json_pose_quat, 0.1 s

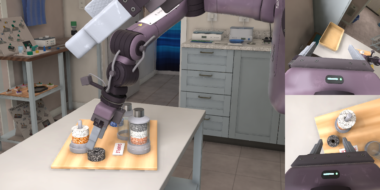R 577 -56 67, 39 3 -92, 8 -100 0, 68. L 363 407 427, 78 5 -63, 26 -93 25, 110. Base. Camera 183 788 463, 28 -92 -28, -96 -29 0
{"right": {"position": [0.577, -0.056, 0.067], "rotation": [0.009, -0.979, -0.041, -0.201], "gripper": 0.068}, "left": {"position": [0.363, 0.407, 0.427], "rotation": [0.058, 0.884, 0.174, 0.429], "gripper": 0.110}, "base": [0.000, 0.000, 0.000]}

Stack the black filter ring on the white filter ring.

{"right": {"position": [0.578, -0.057, 0.064]}, "left": {"position": [0.363, 0.406, 0.427], "rotation": [0.058, 0.885, 0.174, 0.429]}}
